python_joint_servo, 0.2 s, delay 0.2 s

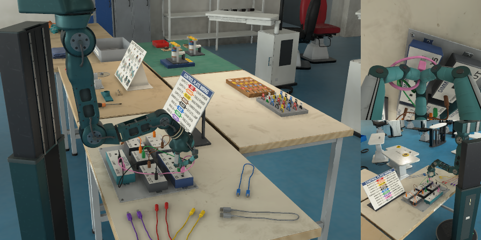R joints -30 -2 104 -3 -58 -161, 394 207 916, 0 19 -98, -96 -26 -5, 1, tips 0 -9 137, 6 4 134, -9 5 137. Torso joints 828. Base. Camera 681 -1324 1744, -18 91 -37, 98 19 0
arm.servo_j([-0.530, -0.038, 1.813, -0.046, -1.008, -2.807])
arm.gripper.move(0.001)
arm.move_thumb(0.000, -0.009, 0.137)
arm.move_index(0.006, 0.004, 0.134)
arm.move_middle(-0.009, 0.005, 0.137)
torso.move(0.828)
base.move(0.000, 0.000, 0.000)

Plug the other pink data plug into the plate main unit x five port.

arm.servo_j([-0.528, -0.040, 1.797, -0.046, -0.989, -2.806])
arm.gripper.move(0.000)
arm.move_thumb(0.000, -0.005, 0.134)
arm.move_index(0.004, 0.002, 0.133)
arm.move_middle(-0.004, 0.002, 0.133)
